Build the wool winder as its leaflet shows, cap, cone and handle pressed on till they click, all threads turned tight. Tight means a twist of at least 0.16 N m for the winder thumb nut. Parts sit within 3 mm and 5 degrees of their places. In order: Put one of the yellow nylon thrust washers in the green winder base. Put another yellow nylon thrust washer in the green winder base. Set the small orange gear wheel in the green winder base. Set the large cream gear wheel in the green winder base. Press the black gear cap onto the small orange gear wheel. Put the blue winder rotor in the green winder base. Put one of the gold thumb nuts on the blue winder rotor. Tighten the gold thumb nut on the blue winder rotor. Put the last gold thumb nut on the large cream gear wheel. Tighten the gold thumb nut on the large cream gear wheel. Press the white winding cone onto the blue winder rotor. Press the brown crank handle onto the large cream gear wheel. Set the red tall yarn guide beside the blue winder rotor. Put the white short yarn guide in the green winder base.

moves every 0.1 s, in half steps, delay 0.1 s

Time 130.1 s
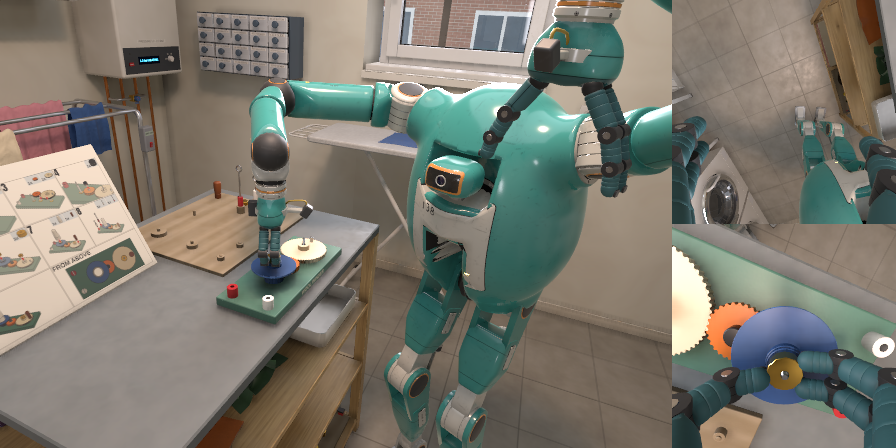C525 R473616452501600500490500400019t500481629i512518631m488516631e467543525 L563532370499600500434499575126t500575645i512426647m488426647e629509366

R510500499500604498500
R510500499502584498500t500514492i500485491
R510500497502562498500
R510500497500550498500e500494498
R510500497500548498500
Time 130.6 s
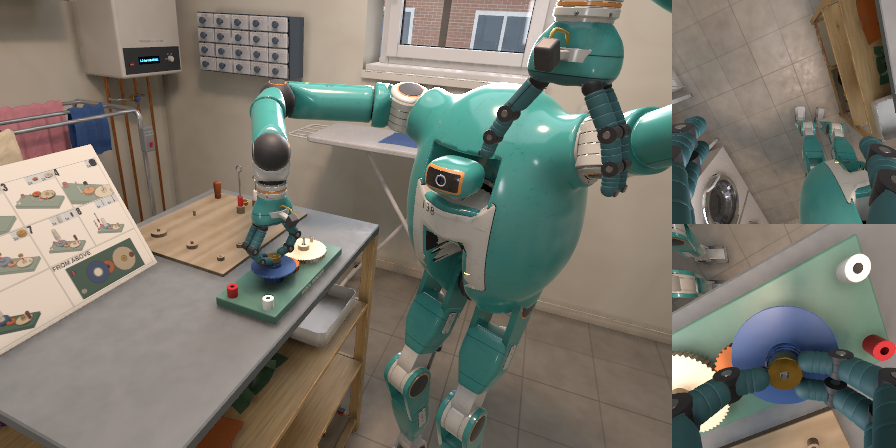C525 R473616452501600500423501437019t500481629i512518631m488516631e467544526 L563532371499600500434500575126t500575645i512426647m488426647e629509366

R510500497500548498500
R509500495500546498500
R509500495500546498500
R509500495500546498500
R509500495500548498500
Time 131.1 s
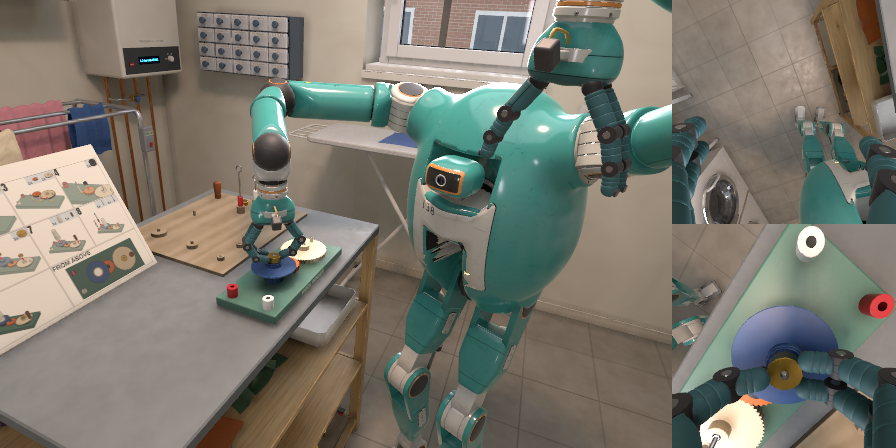C525 R473616452501600500403501477019t500481629i512518631m488516631e467544525 L563532371499600500434500575126t500575645i512426647m488426647e629509366

R509500495500548498500
R507500493500546498500
R507500493500546498500e500496496
R507500495498534500500e500494496
R507500495498524500500
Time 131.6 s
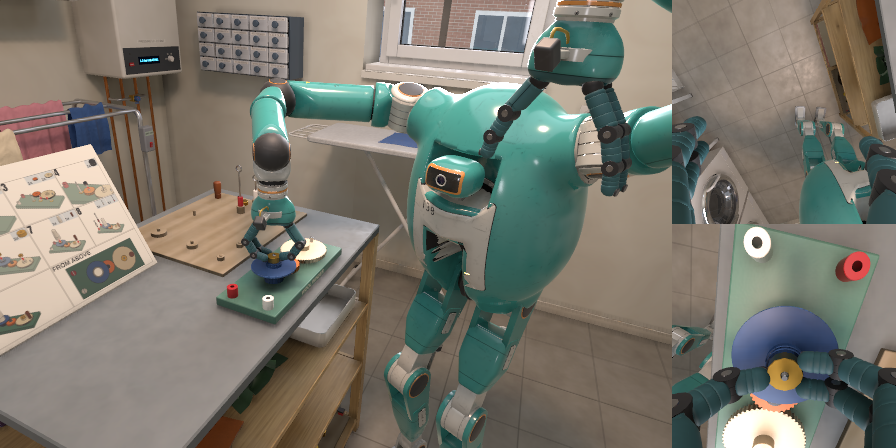C525 R474616452501600500402501520020t500481629i512518631m488516631e467544525 L563532371499600500434500575126t500575645i512426647m488426647e629509366

R500500498500492500500
hold
hold
hold
R500500496500498498500
Rt500508496i500491495m500493496
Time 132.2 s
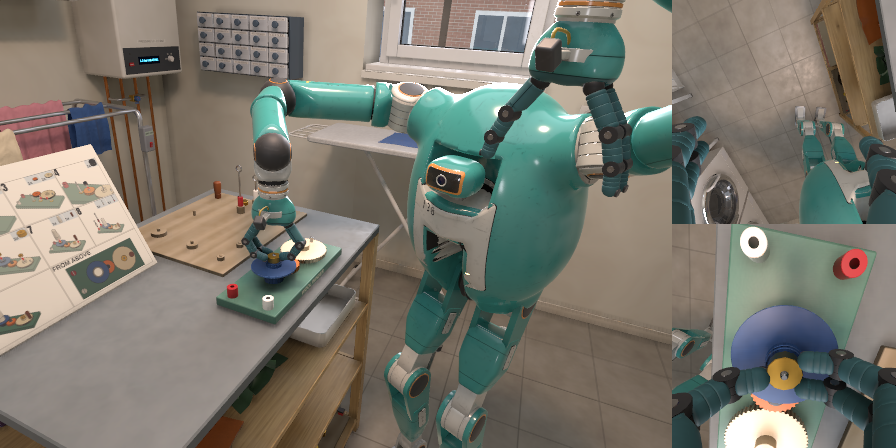C525 R474616452501600500402501519019t500481629i512518631m488515631e467543525 L563532371499600500434499575126t500575645i512426647m488426647e629509366

Rt500501500i500499500m500499500
R500502498t500499500i500501500m500501500
Rt500497500i500503500m500503500
R500502498t500496500i500504500m500504500
Rt500493500i500507500m500510500
Rm500511500
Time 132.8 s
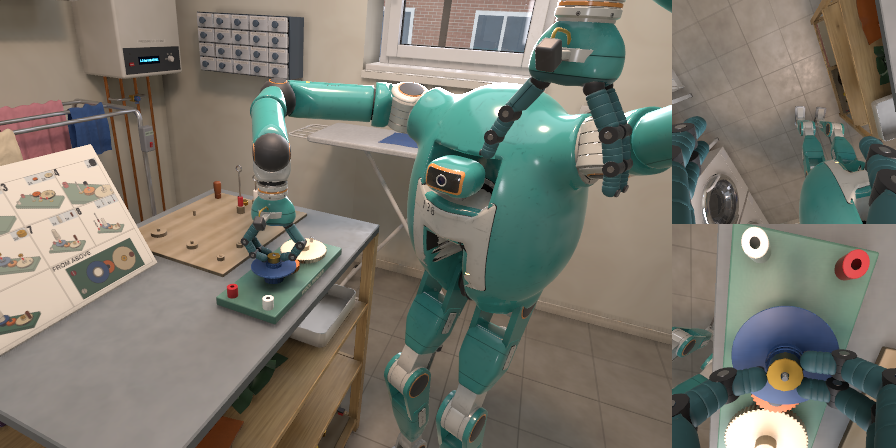C525 R474616452502600500402502518025t500478629i512521631m488518631e467544525 L563532370499600500434499575126t500575645i512426647m488426647e629509366

Rm500507500
Rm500502500
hold
R500498500
R500492500
R500482500
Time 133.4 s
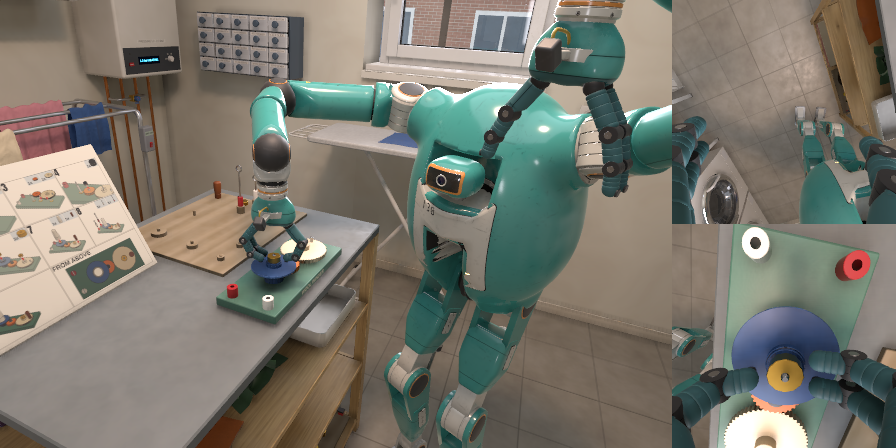C525 R474616452502600500402502518038t500472629i512527631m488526631e467544525 L563532370499600500434499575126t500575645i512426647m488426647e629509366

R500474500
R500462500m500501500
R500448502
R500430504500502500500
R501410508500504500500
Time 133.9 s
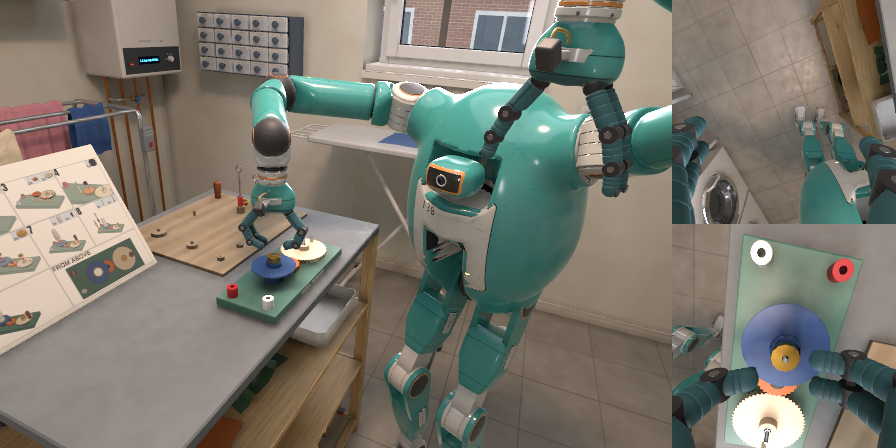C525 R473607452501600500402501518038t500472629i512527631m488527631e467539526 L563532370499600500434499575126t500575645i512426647m488426647e629509366

R498398516500508500500
R497394526502514500500
R495398538502520498500e512448534
R492404551500528498500
R488414561500532498500
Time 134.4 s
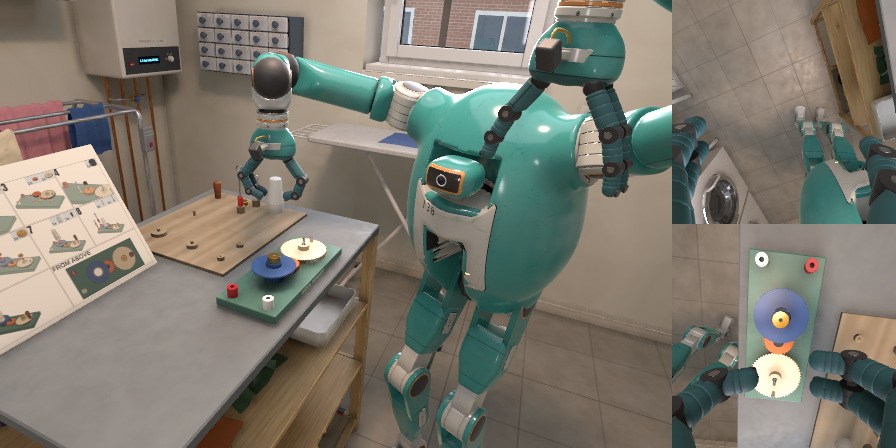C525 R473580458501600500404501528038t500472629i512527631m488527631e469527532 L563532370499600500434499575126t500575645i512426647m488426647e629509366

R488434567502536498500
R488448569500538498500
R488460569500538498500
R487472571502538498500
R488480569502538498500
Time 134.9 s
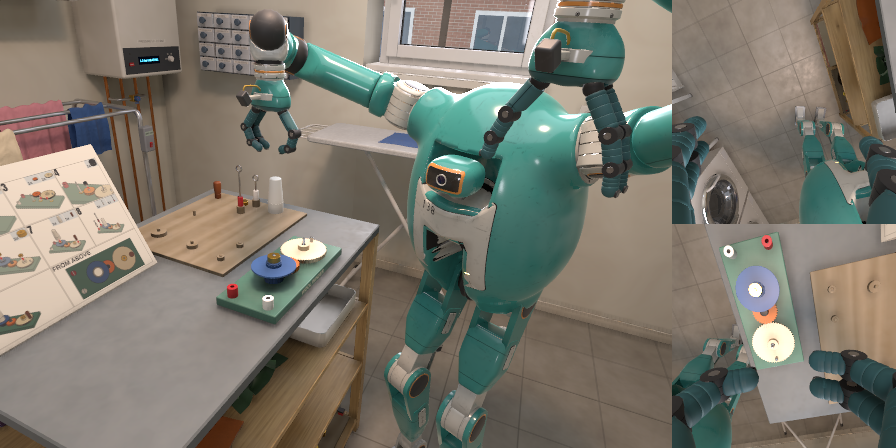C525 R470562476502600499419503559038t500472629i512527631m488527631e474520549 L563532370499600500434499575126t500575645i512426647m488426647e629508366

R487488571502538498500
R488492569500536500500
R488496569500536500500
R488498569502538498500
R488500569502538498500
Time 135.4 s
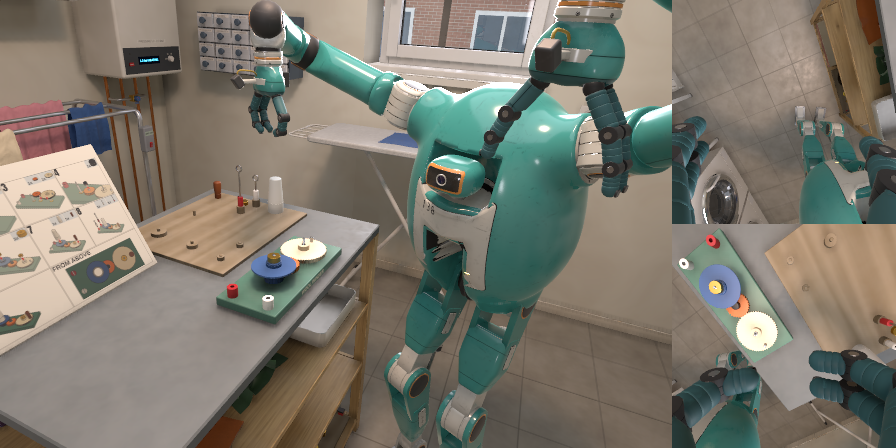C525 R467559495502600498445503584038t500472629i512527631m488527631e482518567 L563532370499600500434499575126t500575645i512426647m488426647e629508366

R487502571500538498500
R487500571500538498500
R485500571502538498500
R483500570502536498500
R481500572502538498500
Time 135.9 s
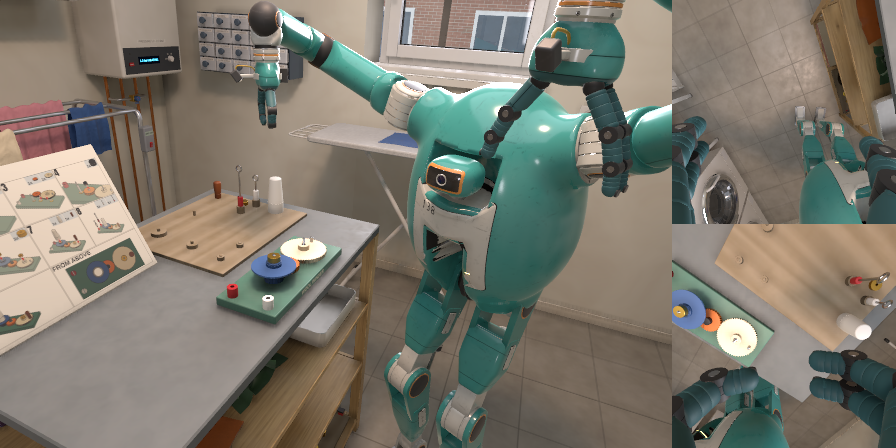C525 R463559514504600498479503598038t500472629i512527631m488527631e493518581 L563532371499600500434499575126t500575645i512426647m488426647e629508366

R479500574500538498500
R474500577500538498500
R468500579502538498500e531506526
R462500580502536498500e522508519
R452502581502536498500
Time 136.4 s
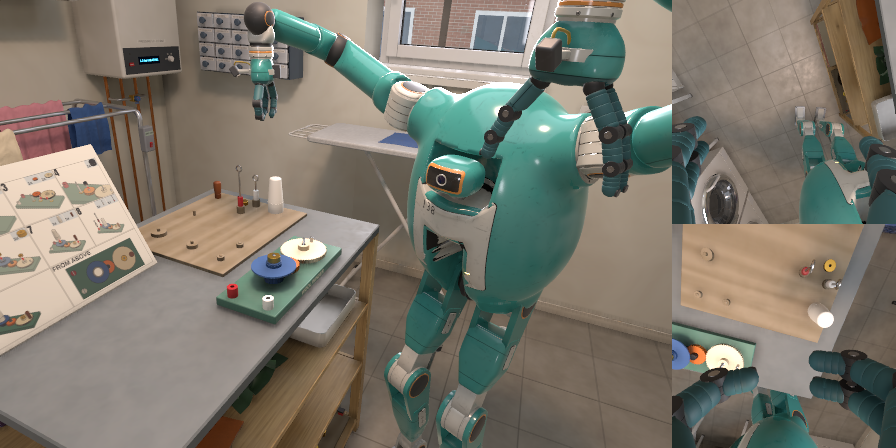C525 R457559535505600497515502599038t500472629i512527631m488527631e503519590 L563532371499600500434499575126t500575645i512426647m488426647e629509366

R439504583502534500500
R436524575502528500500
R442554561502522500500
R452584545502516500500
R466598530502510500500
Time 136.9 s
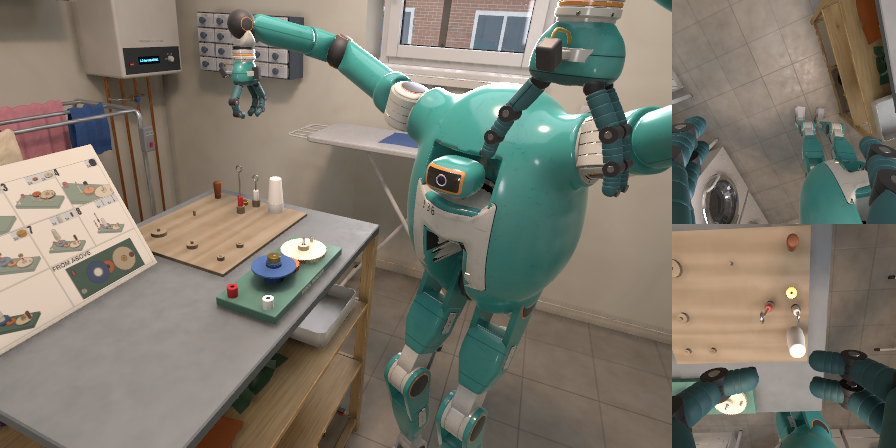C525 R442565556505600497542501591038t500472629i512527631m488527631e505519591 L563532371499600500434499575126t500575645i512426647m488426647e629509366

R477606519500506500500
R486608512500504502500
R491612509
R493610505500502500500
R494608503500502500500
